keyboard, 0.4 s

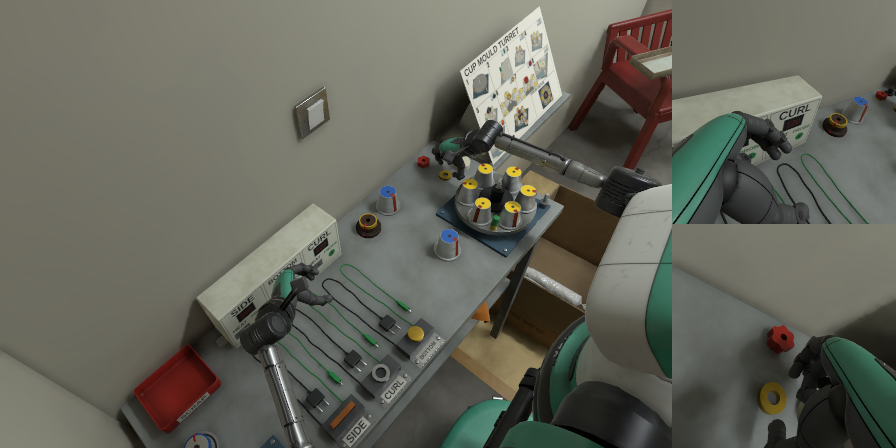R 232 973 950, 0 100 -1, -51 1 86, 30, tips 16 16 107, 16 78 107, 6 44 74, -10 40 66, -21 39 60. L -119 837 503, 61 71 35, 50 0 -87, 54, tips 15 -12 125, 24 -81 126, 7 -81 125, -10 -40 66, -22 -39 59. Base. Camera 1000, -8 78 62, 100 10 0

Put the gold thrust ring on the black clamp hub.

R> f6 w1
